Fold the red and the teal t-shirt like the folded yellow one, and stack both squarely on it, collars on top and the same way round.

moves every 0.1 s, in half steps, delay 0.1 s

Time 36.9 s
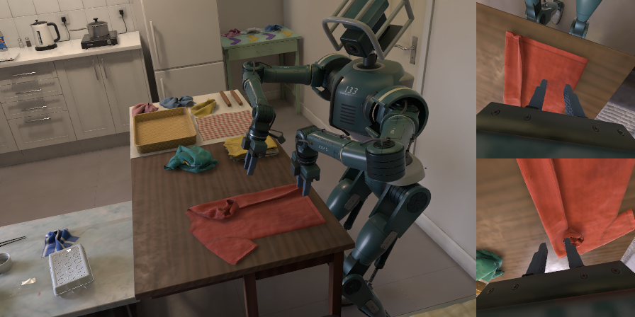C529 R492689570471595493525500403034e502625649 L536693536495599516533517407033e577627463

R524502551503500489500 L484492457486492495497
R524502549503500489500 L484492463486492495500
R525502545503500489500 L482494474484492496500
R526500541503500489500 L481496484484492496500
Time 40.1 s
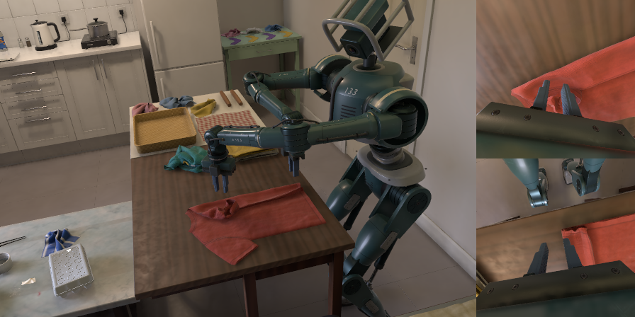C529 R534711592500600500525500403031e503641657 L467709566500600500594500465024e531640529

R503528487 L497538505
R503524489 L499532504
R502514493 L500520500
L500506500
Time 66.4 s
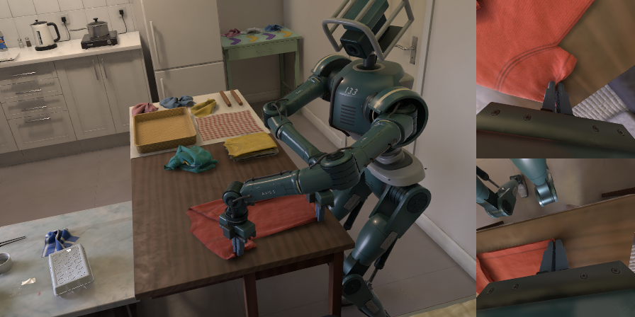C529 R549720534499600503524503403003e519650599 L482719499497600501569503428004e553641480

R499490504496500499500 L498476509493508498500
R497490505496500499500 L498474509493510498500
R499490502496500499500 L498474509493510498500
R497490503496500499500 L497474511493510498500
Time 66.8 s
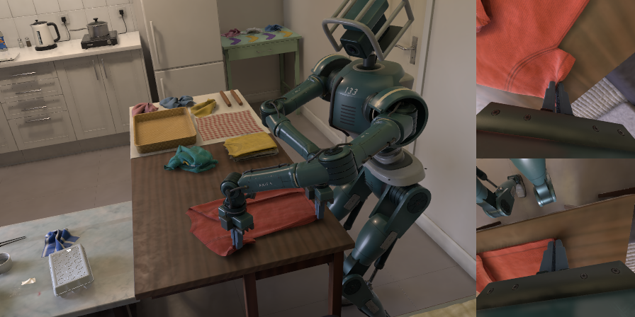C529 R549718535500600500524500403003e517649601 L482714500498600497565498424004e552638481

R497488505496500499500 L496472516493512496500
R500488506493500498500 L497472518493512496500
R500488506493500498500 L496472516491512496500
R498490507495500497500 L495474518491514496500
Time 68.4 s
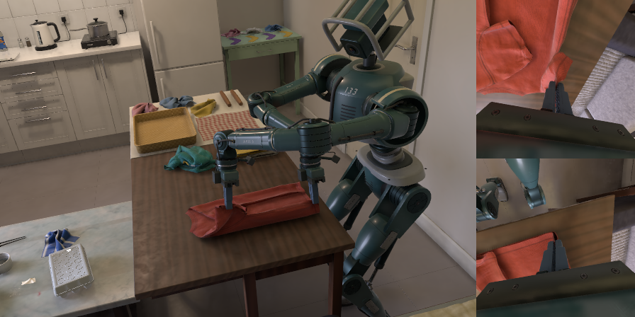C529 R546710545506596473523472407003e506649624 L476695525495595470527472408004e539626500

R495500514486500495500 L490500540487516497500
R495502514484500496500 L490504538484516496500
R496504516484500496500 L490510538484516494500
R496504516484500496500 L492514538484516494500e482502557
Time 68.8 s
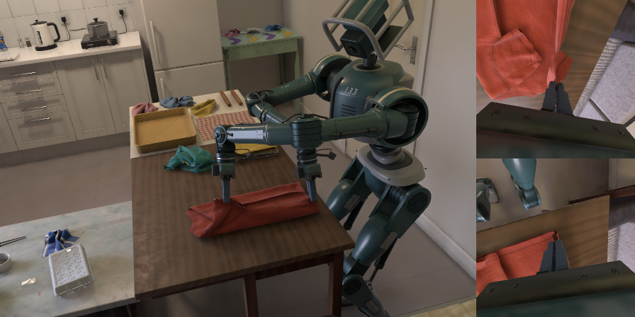C529 R545710548509592463522462410003e505651633 L474695533494592460515462409004e535627510

R495506514484500496500 L492516538484516496500e484508554
R497506513484500496500 L491516536484516496500e486514554
R497506511484500496500 L492520533484516496500e489516551
R497506511484500496500 L493520529484516496500
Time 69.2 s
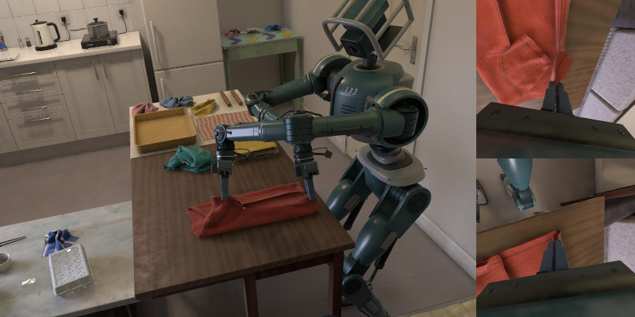C529 R545712551512587453521451415003e505655643 L472699540492587451503451413004e532629522

R496506509486500495500 L494518524484516496500
R498506509486500495500 L493518521484514496500
R498506507484500496500 L495518518485512498500
R500506506484500496500 L497518518485512500500
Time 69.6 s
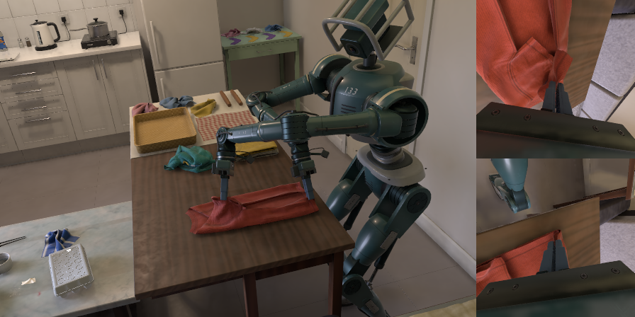C529 R544713553514581443520442421003e506659651 L471703545489581442493441419004e530633531

R499506504486500495500 L498520515485510500500
R499506504487500497500 L495520514485510500500
R497506505487502497500 L495520512485510500500
R500506506487500497500 L497518511486510502500
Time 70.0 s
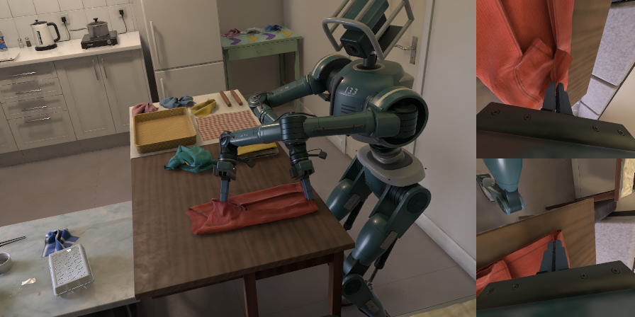C529 R544714554516574434517433428003e508663658 L470708548483573434486432428004e531637538

R499506504489500497500 L498518509488508501500
R499506502489500497500 L500518508490508501500e500530516
R496506501489500497500 L500518506490506501500e504532514
R499506502491500496500 L500516506490506501500e504528515
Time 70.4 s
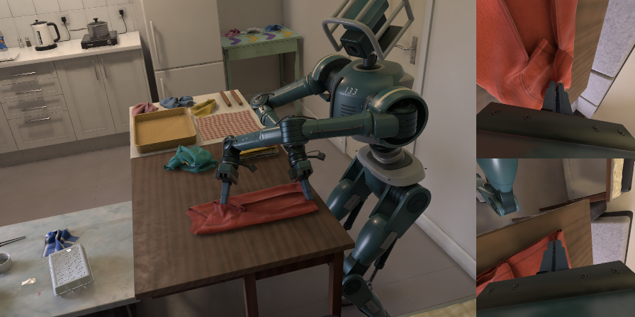C529 R544715554518569429516427433003e510665663 L470711550480568430483427434004e531643542

R501504502491500498500 L497514505492506500500e504522515
R500504500494500500500 L499512502492506500500e503520512
R500502500496500499500 L501508502
hold
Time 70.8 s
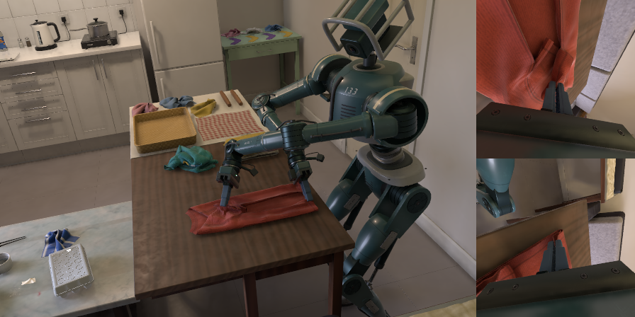C529 R544716555518565426516424437003e512667665 L469714551477564427481423439004e532647544

R500500500
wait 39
R499500502 L499502504498500501500
R500500506498500499500 L498502509
R498500509496500499500 L497504513496500499500e509522518
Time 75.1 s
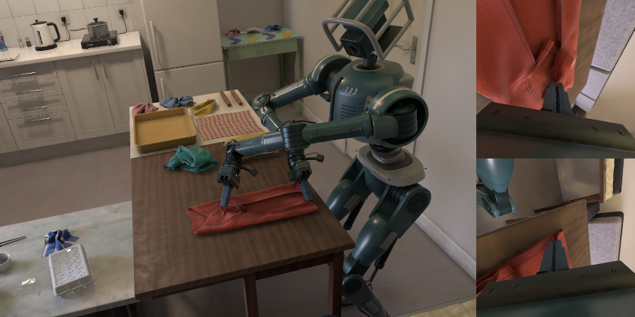C529 R544716555519565426516424437003e512667666 L469714551477564427481423439004e532648546

R498502509494500500500 L498504515494502502500
R498502509493500498500 L498506517494502502500
R499500511493500498500 L497504518494500502500e516530529
R498502509496500499500 L497504519496502501500e518550522
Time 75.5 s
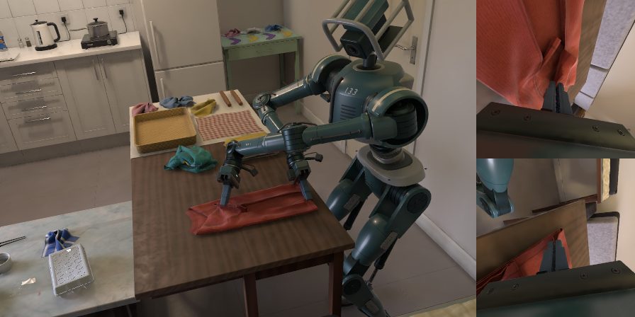C529 R543716557519561423515421441003e513667670 L468714554476561425481421442004e535653551

R498502507496500499500 L500506508496500501500e520556511
L501504498e512540505
R501500502 L501500496496500501500
hold
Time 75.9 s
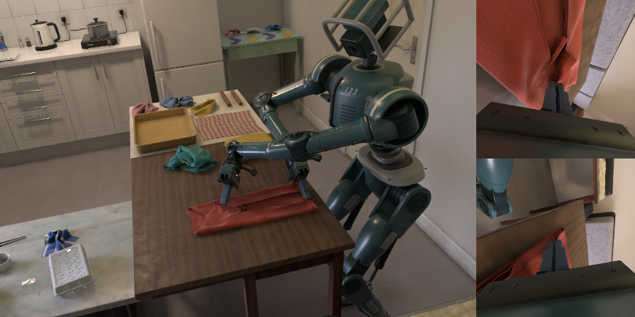C529 R543717558520559422514419443003e514667672 L469715556476560423482420443004e537661553

hold
hold
hold
L500500500500500500496
R500500500500500500504
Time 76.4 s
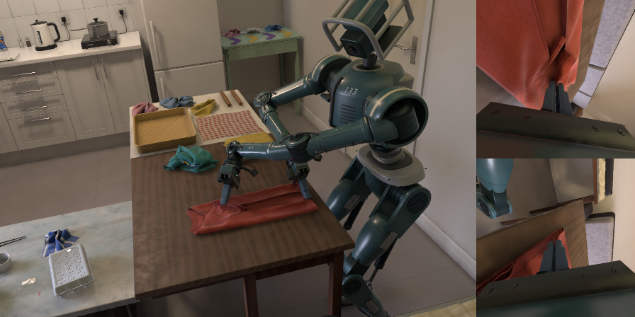C529 R543717558520559422514419443003e514667672 L468715556475559423482419444004e537661552

R500500500500500500506 L500500500500500500505
R500498500 L501500502
hold
hold
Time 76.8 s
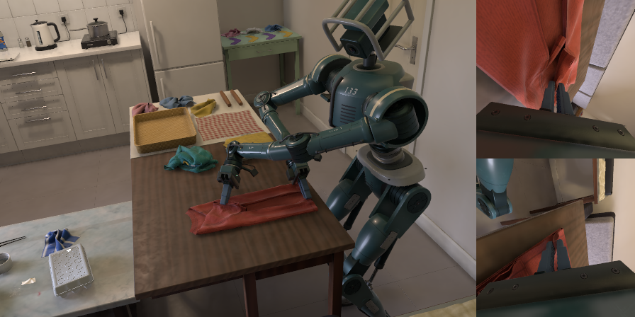C529 R543716558520559422514419443008e514667672 L469715556475559423482419444007e537661553

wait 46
L500500500500500500505
R500498500500500500504 L500498500
R501498502500500500510 L501498502500500500506e502506501
R499496502 L501498502e503510503
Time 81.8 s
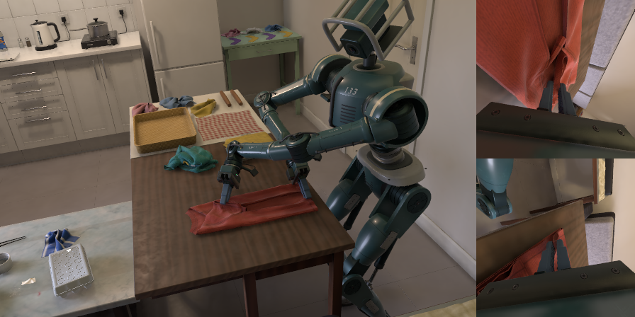C529 R543716558520559422514419443013e514666672 L469715556475559423482419444016e538661553

R499496502 L501498504e505510503
R499496504 L501498504
R498498509 L502498506
R498498509
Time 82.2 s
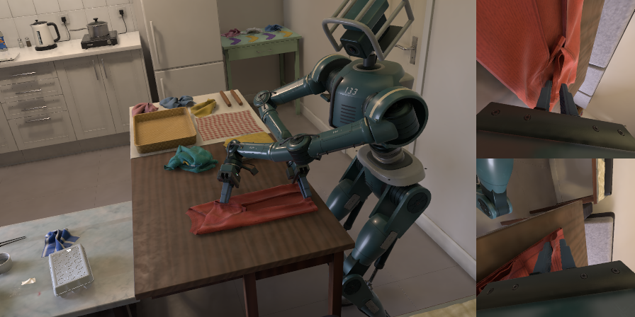C529 R543715559520559422514419443018e514665673 L469714557475559423482419444017e538663553

R499498504
hold
hold
R497498505502500501500 L502494506506500500500
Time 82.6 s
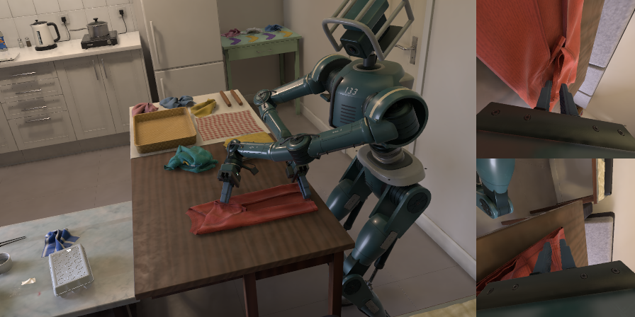C529 R543715560520559422514419443018e514665673 L469714557475559423482419444017e538663553

R497494511505500503500 L503488510513500501500
R496492516507500502500 L503484512516498500500
R497490518509500502503 L503482512516498500503
R495488520509500502500 L503478512519500501500
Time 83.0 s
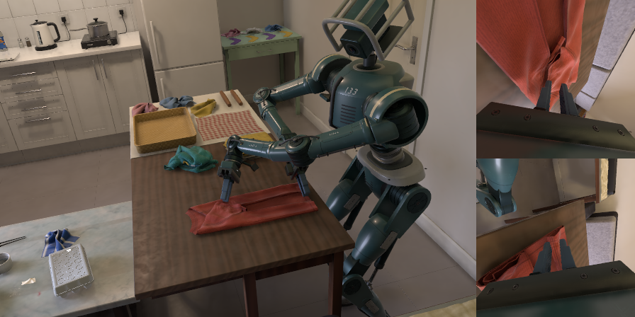C529 R542713563519563425515422439021e513662675 L469711560476567429482425436019e537661548

R496486522511500501500 L505478509521500500503
R494484524515498502500e486460504 L507474502523496500500
R493480529518498505505e485454500 L512472499525492499503
R492476531521500507500e486452502 L519470493527490499500
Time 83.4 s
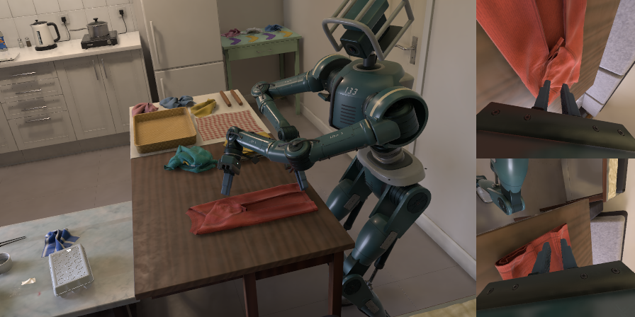C529 R541710568518571431518429432026e511654676 L471706561477577441484437424025e535661538

R491474534522500506500 L528470488527490499503
R491474536524500506500 L535470482527488499500
R492472538524500506505 L540470479527488499500e509506433
R490472538524500506500 L542472478527488499500e510502431
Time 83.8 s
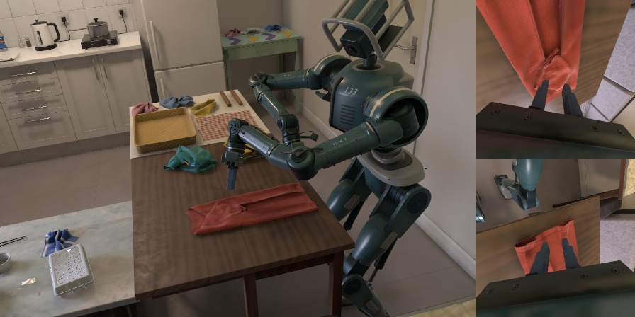C529 R539704576514582444520443421031e509644676 L478699557481588456490454412028e536662525

R491474536522500506500 L543474476524488498500e510492431
R491476536522500504500 L543476474522486498500e511486433
R491478536520500505500 L543476474520486497503e512480437
R492480533520498505500 L544478471518486497500e516484438
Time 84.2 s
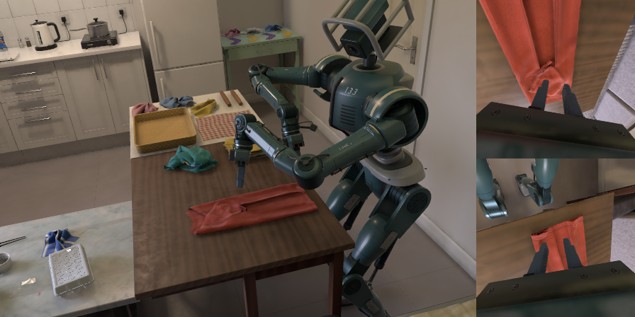C529 R537698584510590458522457412031e508635677 L487693552486594470499470405031e539660510

R494482531518498505500 L543480469515488496500e519486441
R493482529518500503500 L542482466514488496500e521482440
R493484529516500504500 L542484466514488498500e524474437
R493486527516500504500 L541486468514488498500e527472439
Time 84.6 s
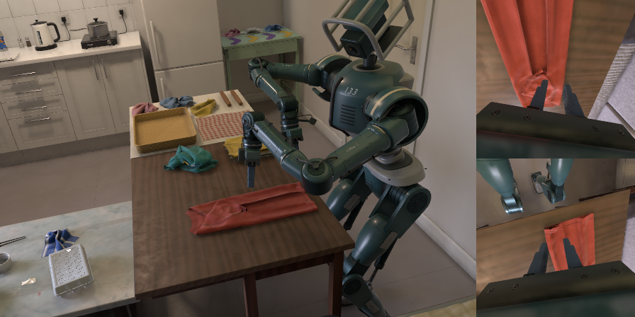C529 R535695590507595470524469408031e509629677 L497689545489597479507480402031e544656497

R494486524516500504500 L539488469512490497500e528474445
R495488520513500503500 L535490470512492497500e529476448
R497490518511500503500 L534490472510492499500e530476452
R496492516511500503500 L529492476510492499500e530474457
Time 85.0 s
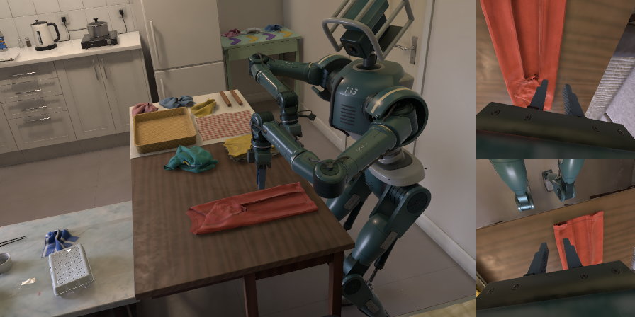C529 R534692595505598479524479405031e509625676 L505687539492599487513488402031e550651485

R497494513509500502500 L523494479508494498500e525474464
R498498509 L515498488e515484479
L505498496
hold
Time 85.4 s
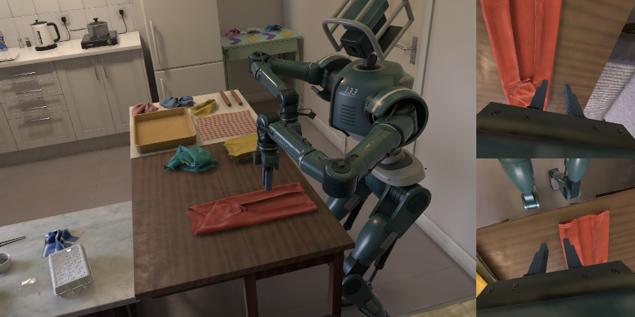C529 R534691597504598483524482405031e509624676 L508686536493599490516491402031e554647481

hold
R501502498500506500500 L506500500500506500500
R501502496500512500500 L514502505502512499500e508490490
R501502496499518498500 L518502505502516501500e511486487
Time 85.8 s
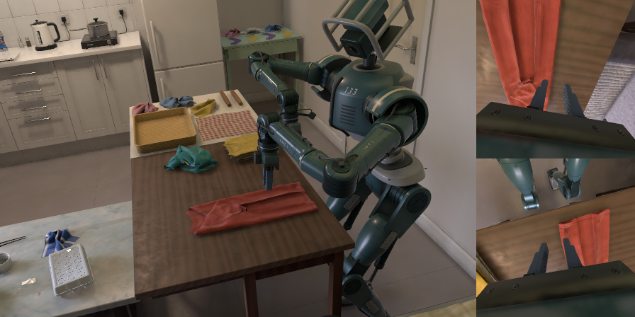C529 R534691596504598483520483404031e508624676 L510686536492599491512492401031e554646480

R503504495499520498500 L521502507502518501500e511486487
R503506495499522498500 L523502508502520499500e509490489
R502506493499524498500 L523504508502520499500
R502506491499526498500 L525506510502522501500
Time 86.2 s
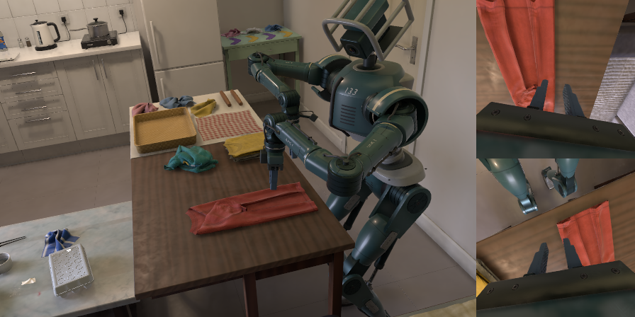C529 R534692595502598482504482402031e508625674 L514687538491599494498493400031e556644477

R504508491499526496500 L527508509502526501500
R504508491499528496500 L529508509502528499500
R504508491499530498500 L530508510504528499500
R504510491501532498500 L530512512504530501500
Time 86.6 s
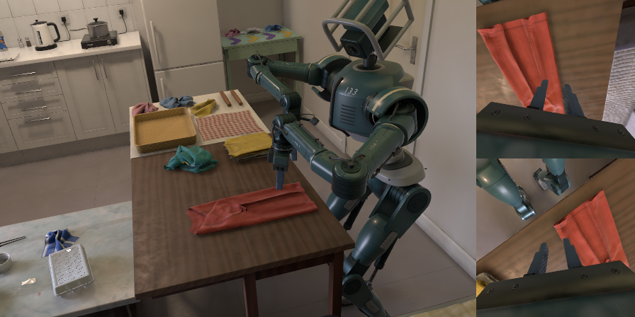C529 R535694593500598481483481403031e507626672 L520689540490599498478496403031e559646475

R504512491501534496500 L532514512504532501500
R502512491499536496500 L532514512502532499500
R503512489499536498500e492506479 L530514512502532499500
R505512488499536498500e492504477 L530516512504534501500
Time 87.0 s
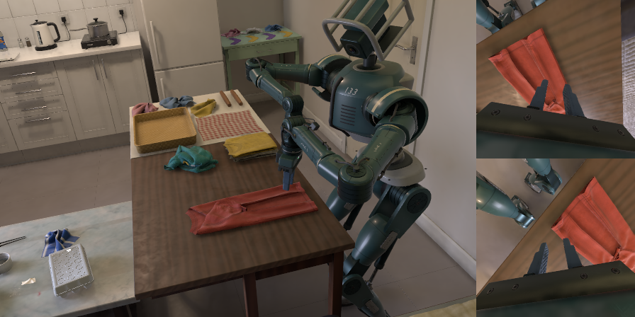C529 R536697591498598481458482411031e505628668 L527691543489599503456498410031e563648473

R503514487499536496500e494512479 L532518512504534501500
R503514489499536496500e495518481 L533516514501534502500
R505514486499536496500e492514479 L531516516499534504500
R506514484498536494500 L533518516500536506500
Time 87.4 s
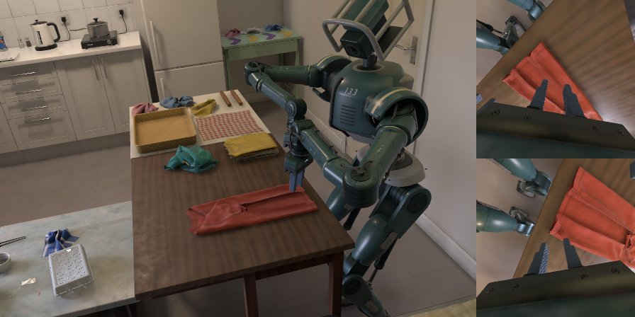C529 R537700588496598481436483425031e504631663 L534695546489599507434498425031e565650471

R506514484498536494500 L533522516499536504500
R504514484499534496500 L531524514497534505500
R504516484499534496500 L531524514497534505500
R505516486499532496500 L528526513497532505500
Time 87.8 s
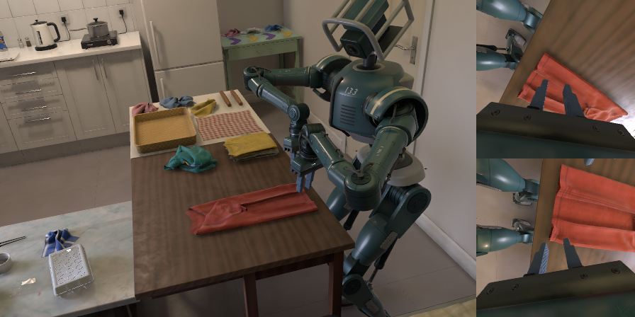C529 R538703585494598482418485445031e503635658 L541700549487599509417494444031e567652471

R503516489497530497500 L524526512499530504500
R503518489497530497500 L520528511499530504500
R504520491499528496500 L517530508499528504500
R500522494499526496500 L509530504499526504500
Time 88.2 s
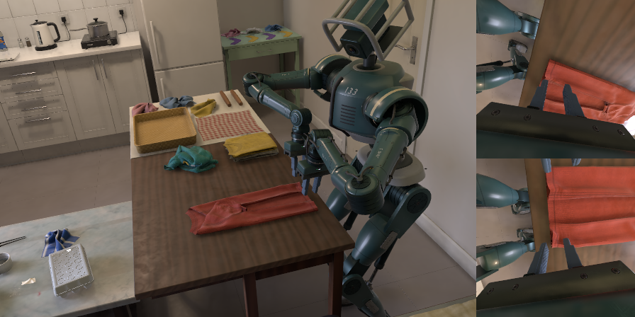C529 R538707582493598482408487464031e502640655 L545706551485598511407490464031e568655471

R501524498499522496500 L505530503499524504500
R500528500499514498500 L502532501499516502500
R500532500499506498500 L502534501
R500534500500502500500e501516498 L500536500
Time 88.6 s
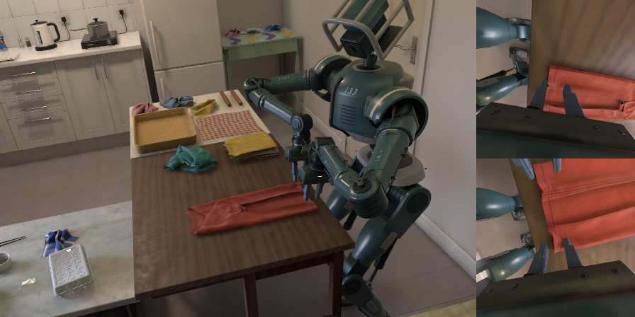C529 R538713582493598482404488475031e503645654 L546713551485598512404488475031e570658471

R500534500 L500534500
R500522500 L500522500
R500508500
hold
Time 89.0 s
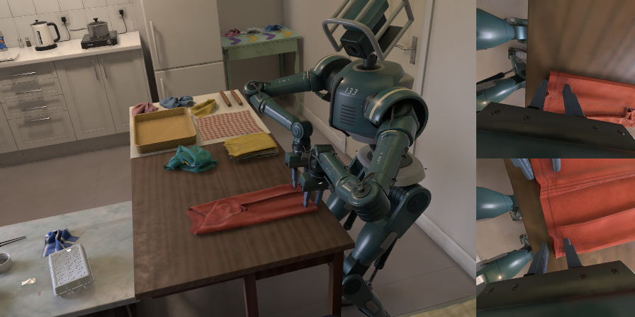C529 R538717582492598482404488475031e503648654 L546718551485598512404488475031e571661471

hold
R500500500 L500502500
R500502500 L500504500
R500506500 L502506499
R500506500 L500506500
R500506500 L499506498
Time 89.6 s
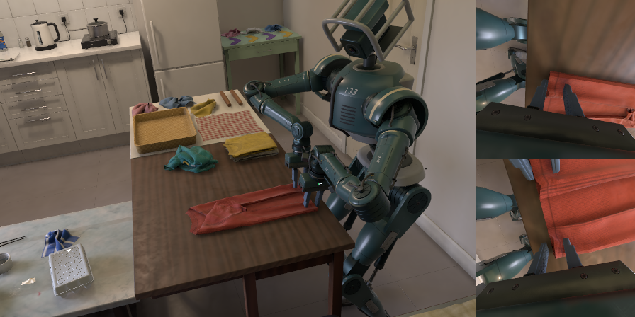C529 R538718582492598482404488475031e503648654 L546718551485598512404489475031e571661472

R500504500 L500504500
R500504500 L500506500
R500506500
R500506500
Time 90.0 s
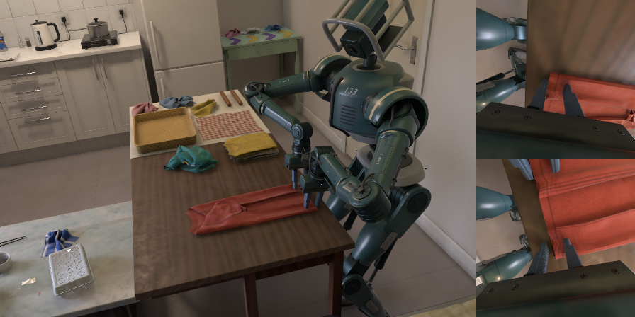C529 R538719582492598482404488475031e503649654 L546719551485598512404488475031e571661472

R500506500 L499506498
R500506500
R500506500 L500504500
hold
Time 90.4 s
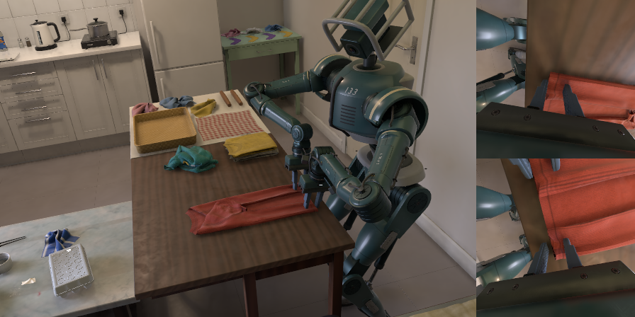C529 R538720582492598482404488475031e504649654 L546719551485598512404488475031e571661472

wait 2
R500506500500502500496 L498504499500502500494
R498506499 L496504499
R493504498500500500492 L493504498500500500490
R489504497 L491504496
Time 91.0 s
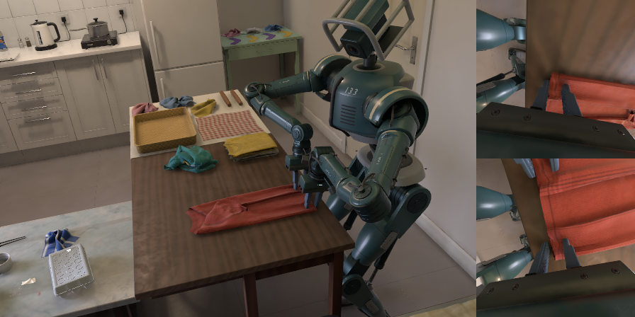C529 R538720582493598482404488476023e504649654 L546719552485598513404489476020e571661472

R491504498498500501492 L491504496501498502497
R491504498 L493504496
R494504500500500500495 L493504498498500501494
R494506500 L491506498
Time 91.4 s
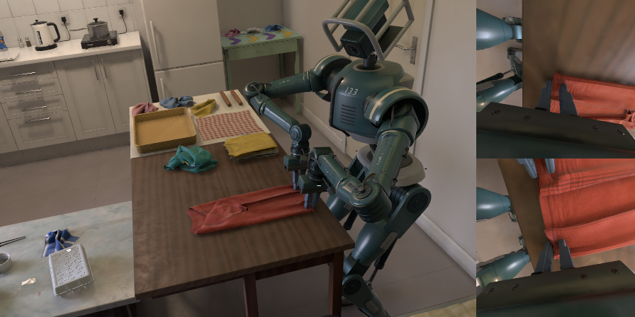C529 R537720582492598481404488475010e504649654 L545719551485598513404488475011e571661471

R494506500502500499497 L491504498500500500497
R492506500 L493504496
R494506500 L493504498500500500495
hold
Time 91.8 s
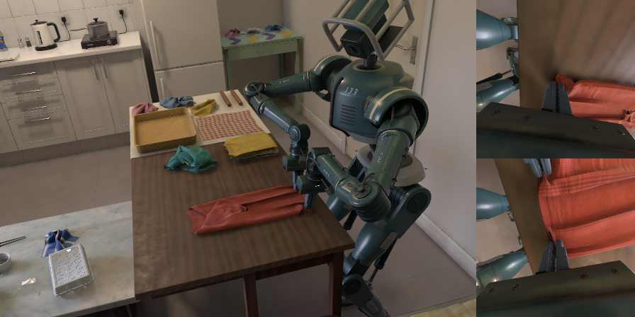C529 R536720581492598482404488475005e503649654 L543720551485598512404488476002e571661471

L498506499
hold
R496504501
hold
R498506501
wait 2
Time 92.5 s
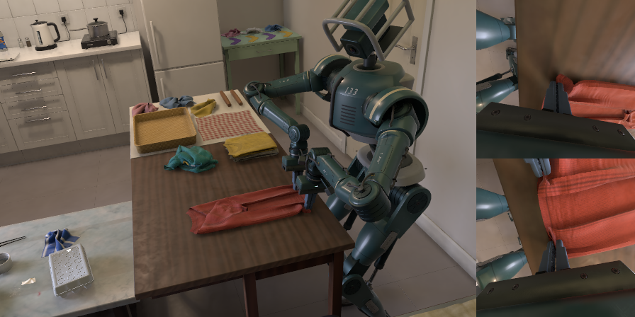C529 R535720581492598482404488475005e503649654 L543720551485598512404488476002e571661472

hold
hold
R498504501
hold
R498506501
hold
hold
hold
hold
hold
hold
R498504501
hold
R498506501
hold
hold
hold
hold
hold
hold
R498504501
hold
R498506501
hold
hold
hold
hold
L498508499
L498506499
hold
hold
hold
R498504501
hold
R498506501
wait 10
R498498501 L499498498
R498490501 L499490498
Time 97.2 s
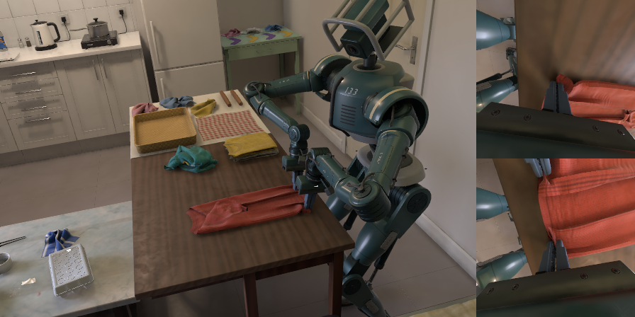C529 R535720581492598482404488475005e503649654 L543719551485598512404488476002e571661471

R498482501 L498482501
R500474500 L500474500
R500470500 L501468502
R500468500 L500468500
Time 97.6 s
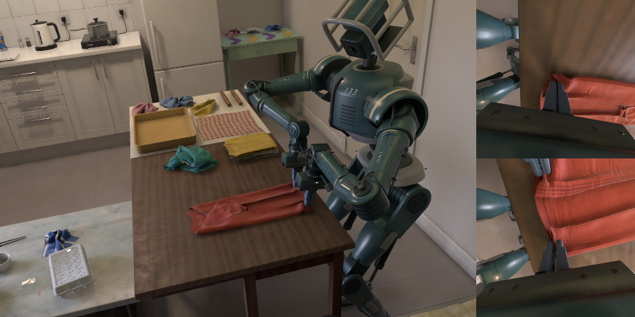C529 R535715581492598482404488475005e503646655 L543714550485598512404488476002e570659471

R500470500 L500470500
R501472502 L500472500
R500476500 L500476500
R500482500 L500482500
